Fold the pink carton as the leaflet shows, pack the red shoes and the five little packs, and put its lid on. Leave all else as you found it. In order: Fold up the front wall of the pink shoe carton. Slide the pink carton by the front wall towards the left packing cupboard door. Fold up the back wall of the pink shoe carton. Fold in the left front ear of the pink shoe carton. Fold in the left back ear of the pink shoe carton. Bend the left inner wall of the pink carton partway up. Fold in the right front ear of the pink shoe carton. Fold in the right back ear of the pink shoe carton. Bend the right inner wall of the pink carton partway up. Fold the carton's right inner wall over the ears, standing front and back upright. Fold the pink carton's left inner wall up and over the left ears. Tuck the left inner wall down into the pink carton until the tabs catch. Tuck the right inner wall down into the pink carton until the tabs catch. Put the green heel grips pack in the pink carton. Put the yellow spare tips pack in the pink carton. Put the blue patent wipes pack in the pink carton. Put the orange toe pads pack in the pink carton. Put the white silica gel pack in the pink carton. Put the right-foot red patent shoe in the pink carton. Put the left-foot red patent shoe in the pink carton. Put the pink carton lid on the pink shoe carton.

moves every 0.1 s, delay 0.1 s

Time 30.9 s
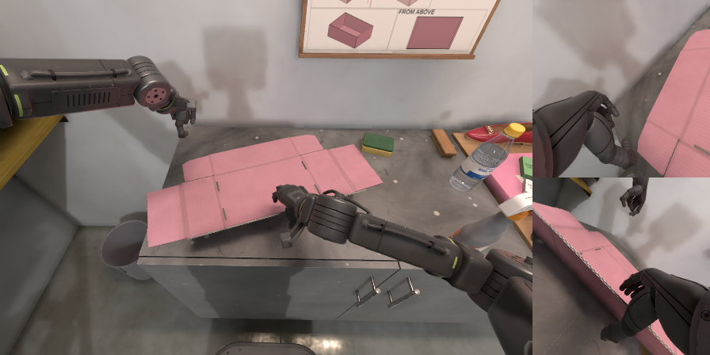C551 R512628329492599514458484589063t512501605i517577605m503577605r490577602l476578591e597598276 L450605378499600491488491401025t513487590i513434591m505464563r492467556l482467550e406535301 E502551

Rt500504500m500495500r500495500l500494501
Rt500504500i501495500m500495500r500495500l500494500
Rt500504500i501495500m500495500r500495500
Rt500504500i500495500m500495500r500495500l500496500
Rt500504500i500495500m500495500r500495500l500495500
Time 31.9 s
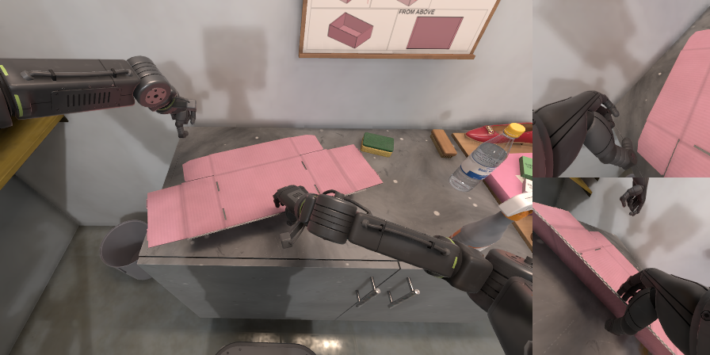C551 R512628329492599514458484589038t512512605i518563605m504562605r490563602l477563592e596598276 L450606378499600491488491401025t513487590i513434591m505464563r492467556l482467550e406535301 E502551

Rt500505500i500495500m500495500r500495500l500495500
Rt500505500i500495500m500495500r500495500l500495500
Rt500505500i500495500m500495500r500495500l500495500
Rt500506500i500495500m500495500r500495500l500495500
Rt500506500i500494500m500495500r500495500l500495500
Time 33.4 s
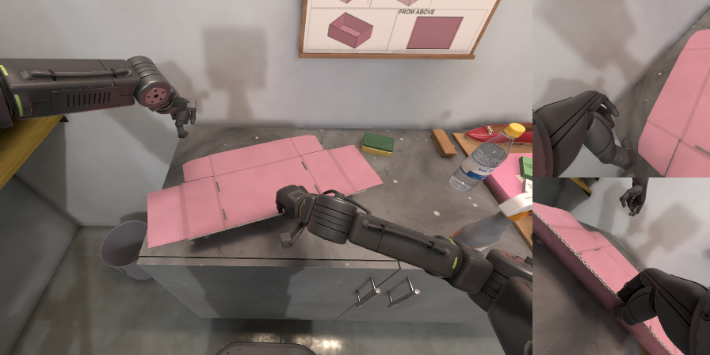C551 R512628329492599515458484589000t513532604i518545605m503543604r489541603l477542592e597598276 L450606378499600491488491401025t513487590i513434591m505464563r492467556l482467550e406535301 E502551

Rt504531482i498479489r502493496l500499500
Rm499491495
Rr501494497
hold
hold
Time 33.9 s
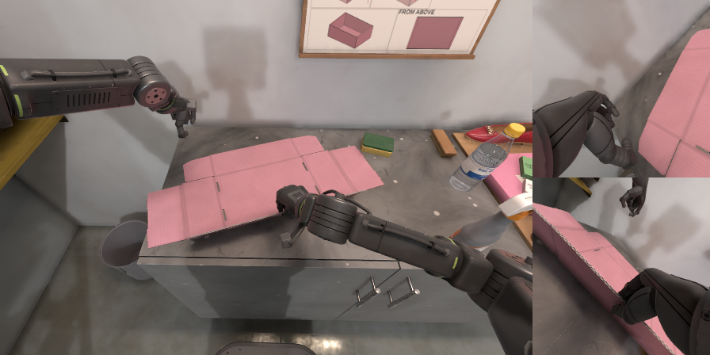C551 R512628329492599515457483589000t513533604i518544605m503543604r490540602l477540592e597598276 L450606378499600491488491401025t513487590i513434591m505464563r492467556l482467550e406535301 E502551

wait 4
R498500498499501500500
R493500495499502500500m502493496r502493497
R483500491499505500500
R473500486500507500500
R469500484500508500500e468515510
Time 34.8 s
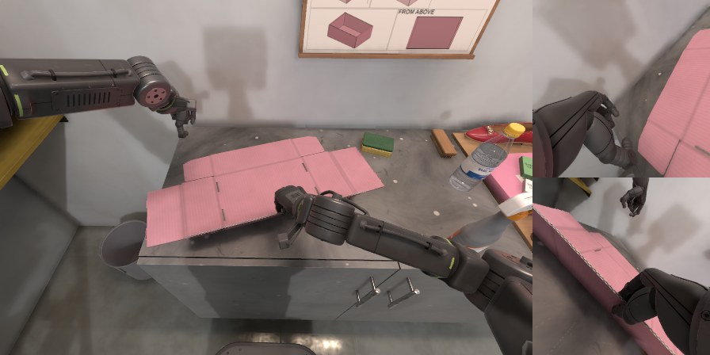C551 R510628328492599515459484590000t513533604i517544605m504543604r488540603l477540592e595599276 L450605378499600491488491401025t513487590i513434591m505464563r492467556l482467550e405535301 E502551

R466499484500507501500e471499523
R468499485499506501500e480458554
R473500487499505501500e480422575
R480501489499506499500e471397582
R480502489499508499500t502531482i498478488m500494497r502496497e446384576
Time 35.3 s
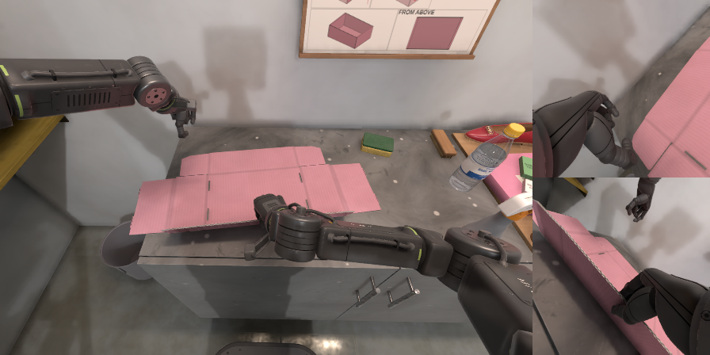C551 R498628322492599515467483593000t514533604i517545605m504542604r489538602l477540592e585594289 L450606378499600491488491401025t513487590i513434591m505464563r492467556l482467550e406535301 E502551

R478501488499510498500e424386560
R479501489500509498500e425409539
R484501492500508498500e439438520
R490500495e462466508
Re480483503
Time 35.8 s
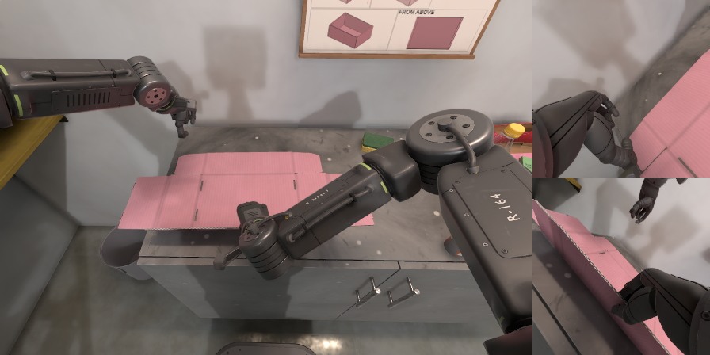C551 R489628318494598516476483596000t513533604i518545605m504543604r490538602l477540592e563557311 L450606378499600491488491401025t513487590i513434591m505464563r492467556l482467550e406535301 E502551

hold
hold
hold
hold
Rt500517493i499488495m500497499r501498499 L507501501
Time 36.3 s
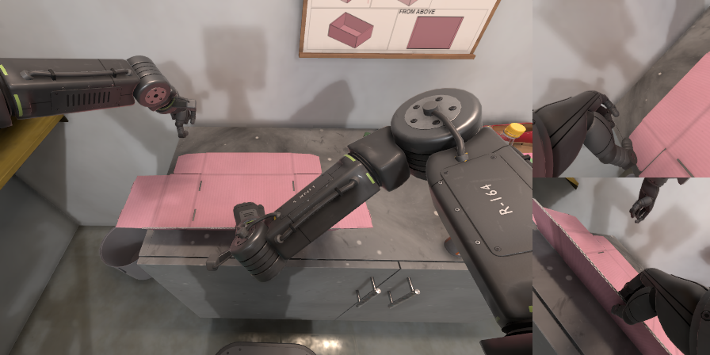C551 R488628318495599516479483596000t513533604i518544605m504543604r490539602l477540592e557552312 L450605378499600491488491401025t513487590i513434591m505464563r492467556l482467550e406535301 E502551

Rt501500500i500499500m500499500r500499500 L516503503500499500500
Rt500499500i500501500m500501500r500501500l500501500 L532507508500498500500
R500500498t500499500i499501500m500502500r500502500l500502500 L547511513500496500500e541506524
R500494497t500499500i500502500m500503500r500503500l500503500 L561514517500495500500e555510529
R501485496t500499500i500503500m500504500r500503500l500504500e498484500 L569517519500494500500e566513530
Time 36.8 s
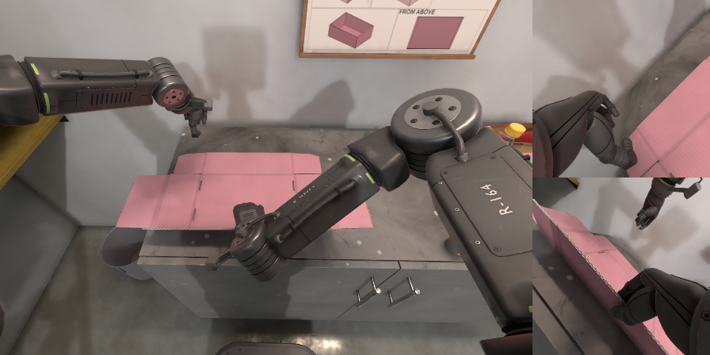C551 R488628318495599516478483596002t514530604i518546606m504544604r490540602l477541592e558552312 L460608381499600491490491401025t513487590i513434591m505464563r492467556l482467550e412536305 E502551

R501470495t499492499i500511499m500510500r500512500l500510500e498468500 L573520519501493500500
R502460495500499500500t499485499i500514499m500515500r500516500l500520500e499458498 L571524518501493500500
R503461499499495499500t499478499i500517500m500516501r500519501l500523500 L559536514501494500500e562541515
R504470504498490498500t499474498i500517500m500518501r500518501l499520500 L545548510
R506481510497484497500t500479499i500518500m500519500r500519501l500517499 L527558506
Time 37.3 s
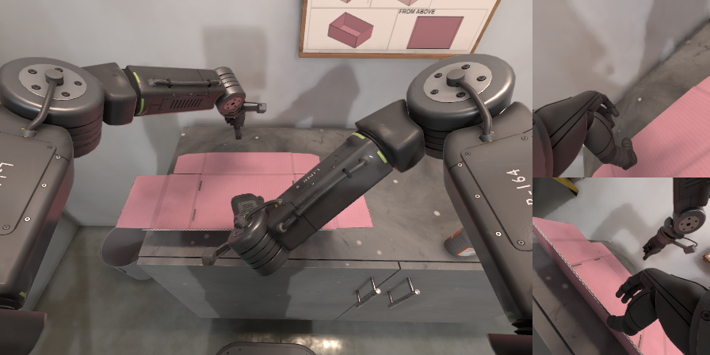C551 R488616317495599515476484596036t513513604i518563605m504561605r490559602l477564592e557541311 L485617388500600490498490400025t513487590i513434591m505464563r492467556l482467550e437543314 E502551

R506489514497480497500t500488500i499515500m500517500r500516500l501513498 L514560502
R507495517496477497500t500497501r500514499l501508498e529481493 L505552500
R507498518496476497500l500505498 L501539498
R508499519496476497500t500501501i500501500 L500523498
R508499520496476497500 L499512498
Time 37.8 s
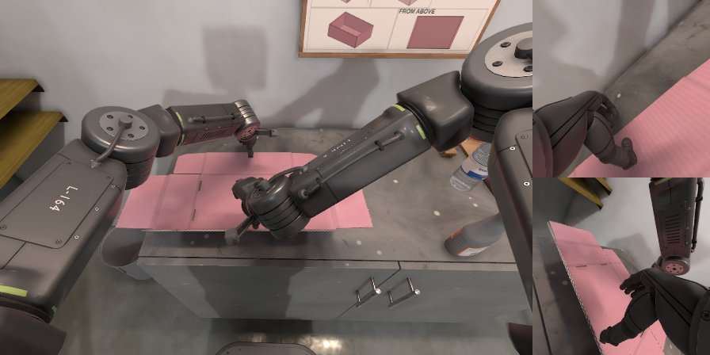C551 R491613322496600509450490586070t512498604i517580606m503580605r490580602l477580590e567533309 L490637390500600490499490400025t513487590i513434591m505464563r492467556l482467550e448560314 E502551

R508499520496476497500
R508500520496476497500
R507501518496476497500e495476494
R506503517496476497500
R505504514496476497500
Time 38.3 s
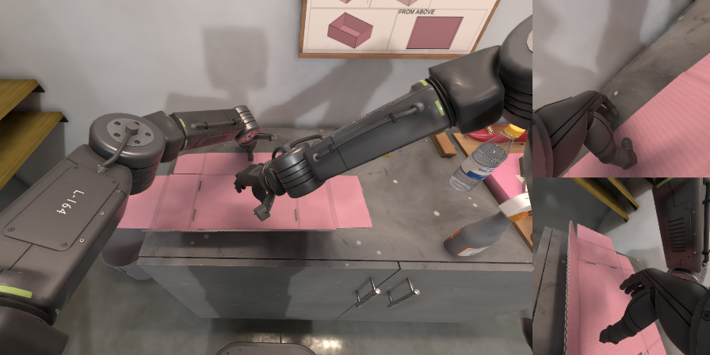C551 R494614330499600503425498566070t512498605i517580606m503580605r490581602l477581589e572526306 L490640390500600491499491400025t513487590i513434591m505464563r492467556l482467550e449563314 E502551

R505508513497478498500e471478497
R505521513498484499500e484504504
R505536513e499536512
R504548510e513558515
R503552505e516564513
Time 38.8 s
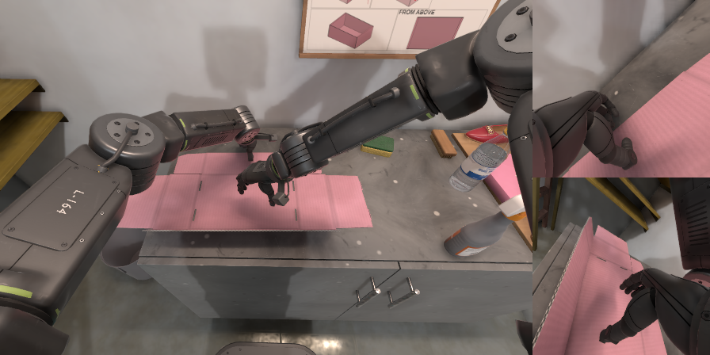C551 R496622336501600499412502547070t512498605i517580606m503580605r490581602l477581589e565523306 L490640390500600491499491400025t513487590i513434591m505464563r492467556l482467550e450563314 E502551

R502545501e511556509
R501535499e507543505
R500525498
R500519498
R500513498
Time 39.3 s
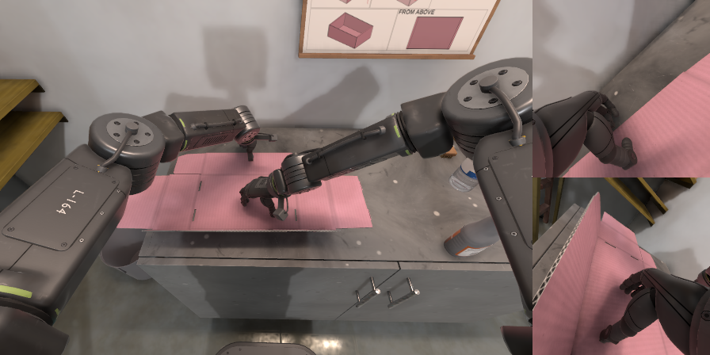C551 R496637336501600499412502547070t513498605i517580606m503580605r490581602l477581589e569542310 L490640390500600491499491400025t513487590i513434591m505464563r492467556l482467550e449563314 E502551

hold
hold
hold
hold
R500503499m500501501
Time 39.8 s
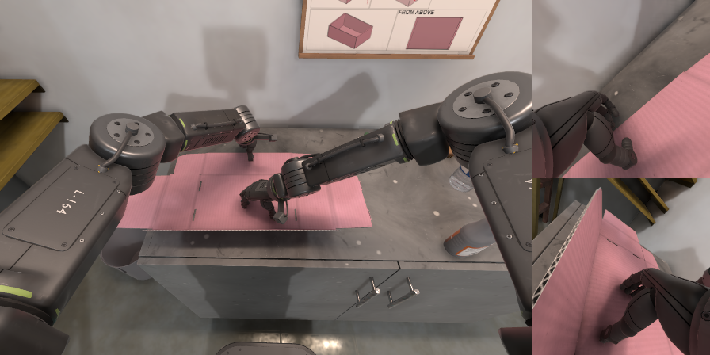C551 R496639337501600499412501547070t513498605i517580606m504580605r490581602l477581589e570546310 L490640390500600491500491400025t513487590i513434591m505464563r492467556l482467550e449563314 E502551

R501506499
R501508499m499502501
R501511498
R501513498
R501513498
R501514499m499503502
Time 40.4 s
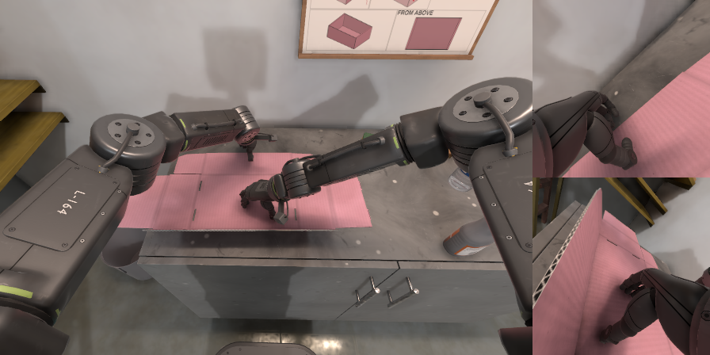C551 R496640338499600500412499547070t512498605i517580606m504580604r490581602l477581589e571548310 L490640390500600491500491400025t513487590i513434591m505464563r492467556l482467550e449563315 E502551

R501515499
Ri501501500
Rt501501500m499504502
Rm499505502
Rt501502500
Ri501502499
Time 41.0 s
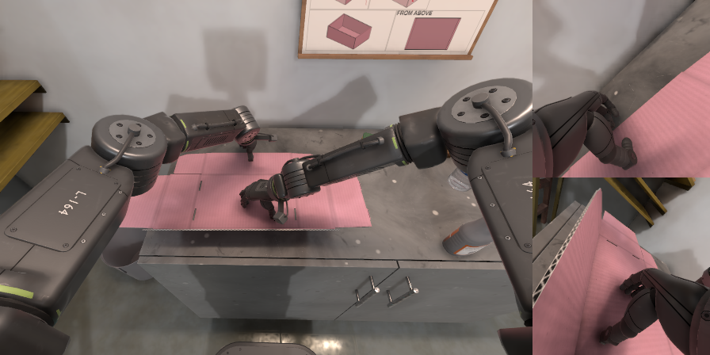C551 R496640338499600501411499547070t512497604i517580606m504579604r490581602l477581589e571548311 L490640391500600491499491400025t513487590i513434591m505464563r492467556l482467550e450563315 E502551

Rm499506502
Rt501503501m499506503
R502515498i501502500m499507503 L499502501
Ri500500501 L499506501
Rt501504501m498508503 L499511501
Rm498508503 L499514501
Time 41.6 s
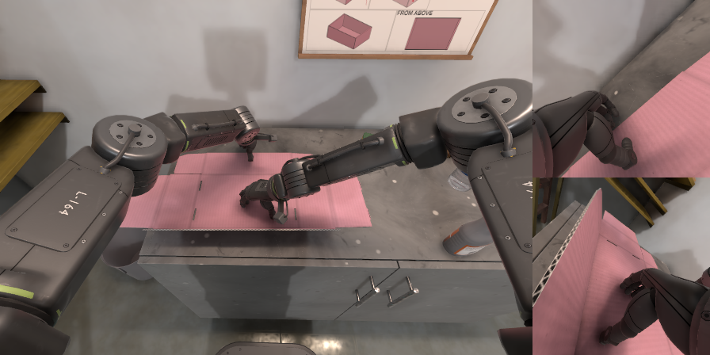C551 R496640338499600501411499547071t512497604i518582605m503579604r490581602l477581589e571548311 L490640391500600491499491400025t513487590i513434591m505464563r492467556l482467550e450564315 E502551

Rt502504501m499509503 L499512501
hold
Rt502504501m499510503
L500503501i500500501
Rt502504500
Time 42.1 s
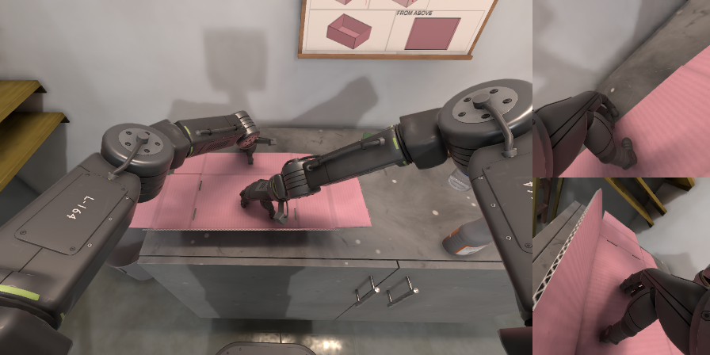C551 R496640338499600501411499546070t512497605i518581606m503579605r490581602l477581589e571548311 L489643391500600491500491400025t513487590i513435591m505464563r492467556l482467550e451567314 E502551

Rm498510502
Rt502504500m498511502
L500502499
L500500496i500499502
L499500493
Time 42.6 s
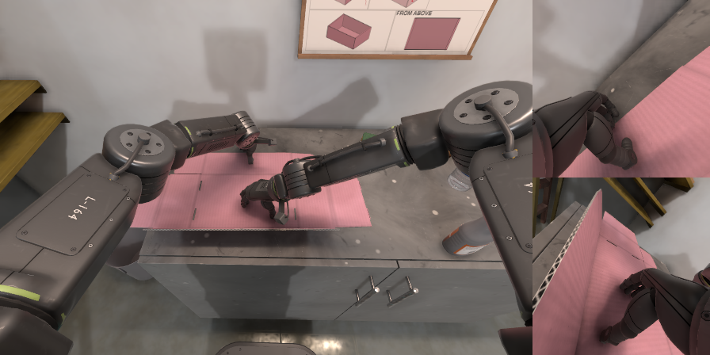C551 R496640338499600501411498546070t512498604i518581606m504580605r490581602l477581589e571549311 L490643391500600492500492400025t513487590i513435591m505464563r492467556l482467550e452567315 E502551

Rm498511502 L499500492i500499501
Rt502505501 L498501492
Rm498512501 L499501492e488499500
L499501494
Li500502500
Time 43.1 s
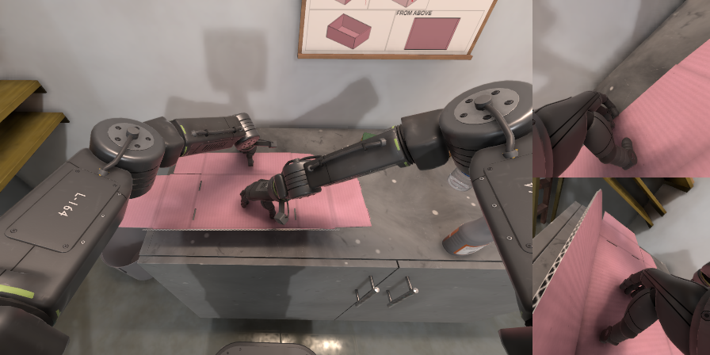C551 R496639338498600501411498546070t512498604i518581606m504580605r490581602l477581589e571549311 L490643388500600492500492400026t513487590i513432592m505464563r492467556l482467550e448565315 E502551

Li500504500
Li500506499
Rt502504501m497512501 Li500507499
Rm497513501 Li501508499
Li501509499
Li501510498
L498502498i501511498
Rt502504501 L498502496
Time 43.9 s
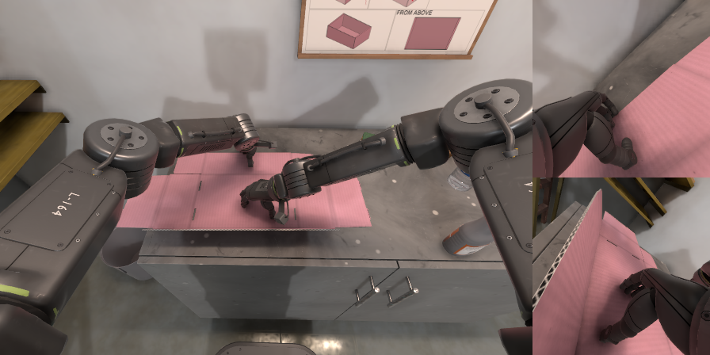C551 R496639338499600501411498546070t513498604i518581606m504580605r490581602l477581589e571548311 L490642387500600492499492400027t513487590i513430592m505464563r492467556l482467550e446565315 E502551

L498501494i501512498
L499500493i502513497
R500515499 L499497493i502515497
Rm497514501 L499493493i502518496
Rm496514500 L499489493i502519495
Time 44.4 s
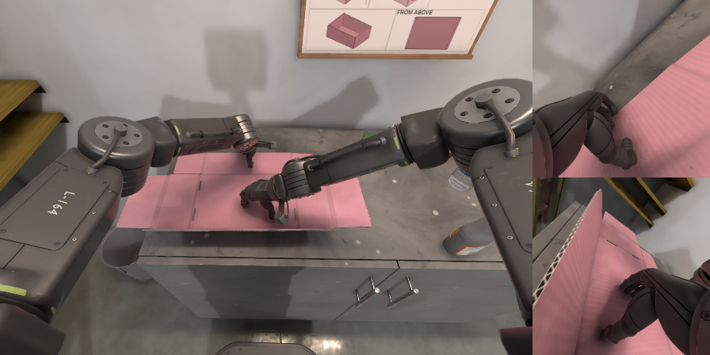C551 R496639338499600501411498546070t513498605i518581606m504580605r490581602l477581589e571548310 L489642386500600492499492400029t513487590i513427593m505464563r492467556l482467550e445564315 E502551

Rm496515500 L499485492i502521494
L499482490i502523493
Rm496516500 L499480487i503525492
L499479485i503526491
L499479483i504527490
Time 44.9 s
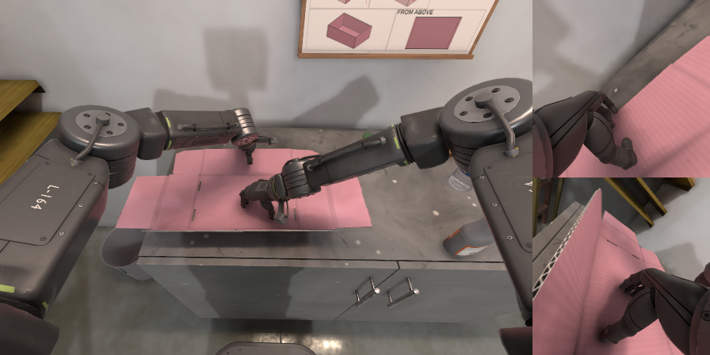C551 R496639337499600501411499546071t513497605i518581606m503582605r490581602l477581589e571548310 L490636384500600492499492400030t513487590i512425593m505464563r492467556l482467550e441559315 E502551

Rt500508501i499498500m499499501 L500480481i504528489e487481500
Rt500518501i499492501m501492501 L499483478i505528490e486481499
Rt500530499i499486501m501486500 L500489480i504526491
Rt501538497i499482501m501485501 L500497484i503522494
Rt501535498i500484501 L502503489498500500500
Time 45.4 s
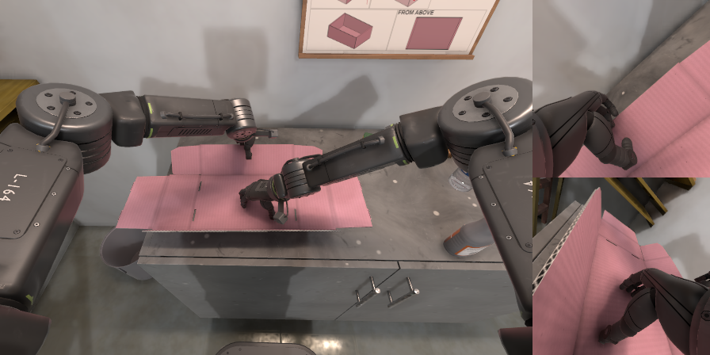C551 R496639338499600500411499547072t513498605i518580606m502585604r490581602l477581589e571547310 L489626380500600493500493400022t513487590i515440585m505464563r492467556l482467550e435551315 E502551

Rt502527498i500486501m501492501 L502506494i500506504
Rt502514499i501491500m501497500 Li498500507
Rt501505500i501495500m501500500 Li497496509
Rt501497500i501498500m500502500 Li496492510
Rt500493500i500499500 Li496489511
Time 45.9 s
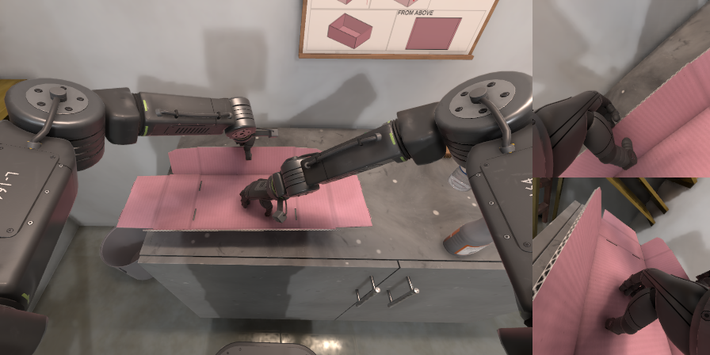C551 R496639338501600499412501547051t512513605i517577606m504576605r490581602l477581589e569546311 L490625378501600492500492400017t513487590i517451581m505464562r492467556l482467550e434550315 E502551

Rt500491500i501500500m500503501 Li496488511
Rt500490500i500501500 L499508503i496489510
Rt500489501 L497507514498501501500i496492508
Ri500501500 L491511525
Rt500488500m500504501 L483518533498500501500i499505501
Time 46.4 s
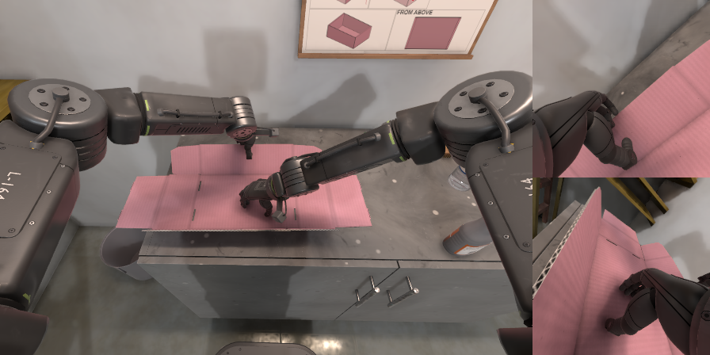C551 R495639338500600499412501547052t513512605i517578605m504576604r490581602l477581589e569546311 L490625379500600492500492400028t513487590i512428594m505464563r492467556l482467550e435550315 E502551

Ri500502500 L477529533i500504498
L472544527i501503497
R503515498t500488500 L472548516
L476542504e501525496
L483530492i500500499e492510497
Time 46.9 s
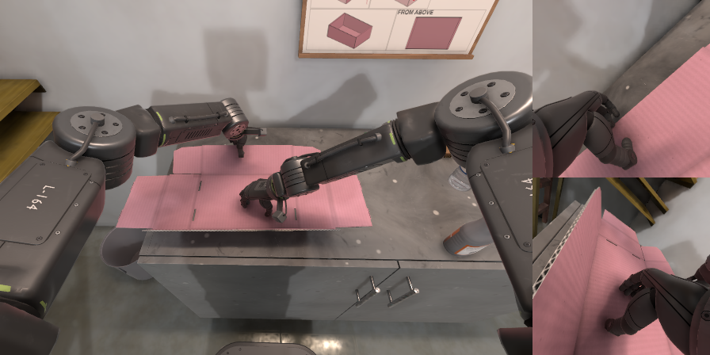C551 R495639338500600500412501547052t513512605i517577606m504576605r490581602l477581589e569546311 L482636390500599490500490401025t513487590i513434592m505464562r492467556l482467550e441561315 E502551

Rt500487500 L490518481t501500500
L495505478
L498494481t501501501
L499483483t499499500
Ri500503500 L499472483t500490499i502517496m500500498r500500498l501500498
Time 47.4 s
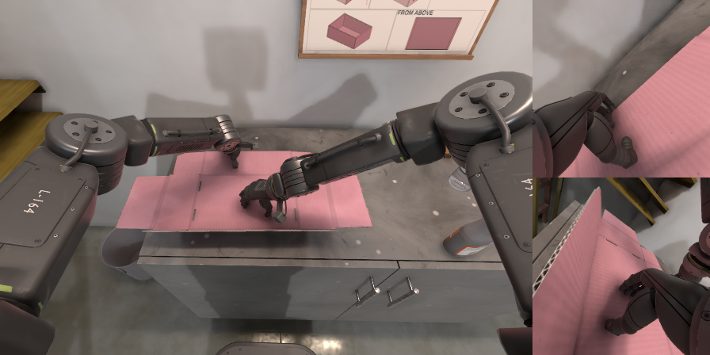C551 R495639337501600499412501547052t513512605i517577606m504576605r490581602l477581589e569546311 L478642385499600491500491400028t514485590i513427592m505464562r492467556l482467550e435561314 E502551

L500465478t501481495i504524492m500500497r500500497
L500464471t502479493i504525490
L500469462t501488496i503522492m501500497r500500497l501500498e471471494
R503515498 L501476454t499517504i499500500m500500502r500500502l500500502e472473491
L500484450t498521506r500500502l500500502
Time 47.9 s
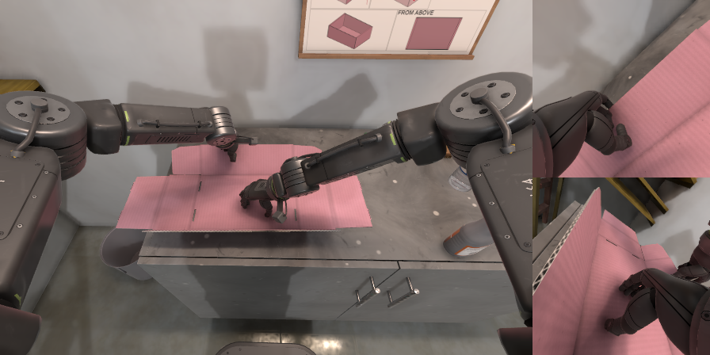C551 R495639337500600499412501547052t513512605i517577606m504576605r490581602l477581589e570546311 L478630377499600492500492400003t515466585i513434592m505465557r492467553l482467548e426551312 E502551

L500493449m500498506l500500501
L500501452i501507499m500498505l500500501
L500508457i501512499m500498505
L499512464i502516499m500497505
L499514473i502521499
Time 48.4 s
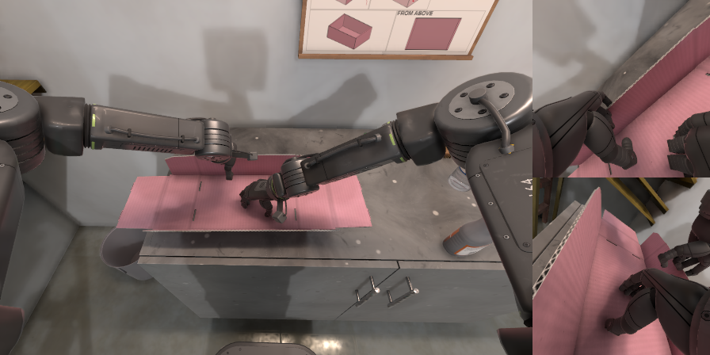C551 R496639338500600499412501547052t512512605i517577606m504577605r490581602l477581589e569546311 L478625360499600492500492400031t513486591i512421591m506466560r492467555l482467550e417546310 E502551

L499510484i502525499
L499502495i503529499m499495505
L499489507i504533498e501489500
L499473517i504535496m499494506e503479500
L497465518497502500500i504536494
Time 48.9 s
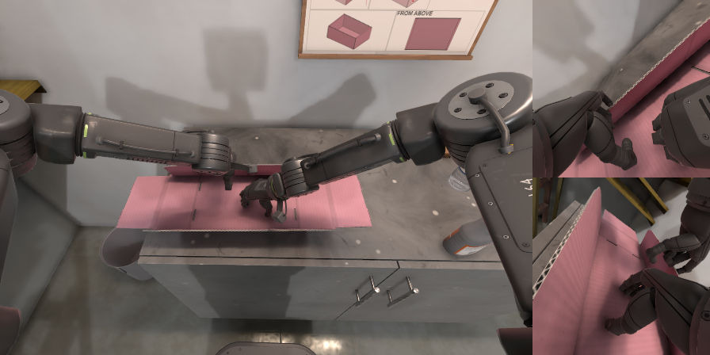C551 R496639338500600499412501547052t513512605i517577606m504577605r490581602l477581589e569546311 L478626355499600493500493400032t513487591i512418591m506467560r492467555l482467550e415547309 E502551

L494465514498505500500i503521492
L490472505500510500500i500499500m500500499
L486482497501515499500i497486505
L482490491502520499500i497484505
L480495486502523499500i498488503m500501499
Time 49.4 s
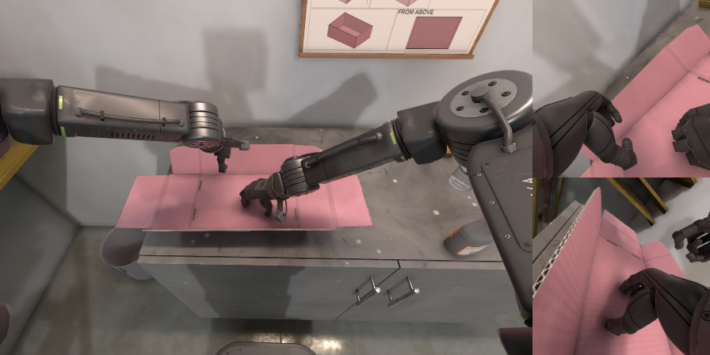C551 R496639338500600499412501547052t512512605i517577606m504576605r490581602l477581589e569546311 L475614358499600491492491401020t513487591i515447588m505461564r492467555l482467550e412539306 E502551

L478497484502525499500i499494501m500501499
L477498483502526499500m500502499e466496474
L476499482502526499500m500501499e469496474
L476499481502526499500e469498472
L476499480502526499500e470505471
